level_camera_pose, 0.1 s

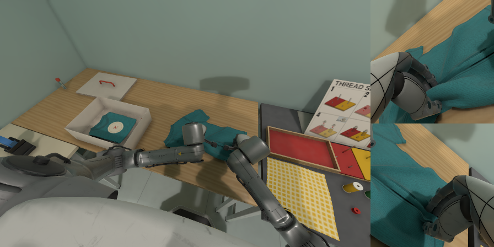R 249 635 323, -1 100 -3, 31 3 95, 21, tips 16 35 134, 25 72 135, 6 73 135, -11 68 132. L 74 636 378, -1 100 -3, -31 -4 -95, 24, tips 15 -31 134, 25 -71 135, 6 -72 135, -11 -67 132. Base. Head 18 52. Camera 654, 0 79 61, 100 0 0
R562659331499600497531503595021t500500500i500500500m500500500r500500500 L519659345499600497469496405024t500500500i500500500m500500500r500500500 B500500500 E500500

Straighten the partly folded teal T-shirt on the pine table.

R562658331499600497531503595022t499499500m500500501r500501500 L519658344499600497469496405024i499500499m500501500
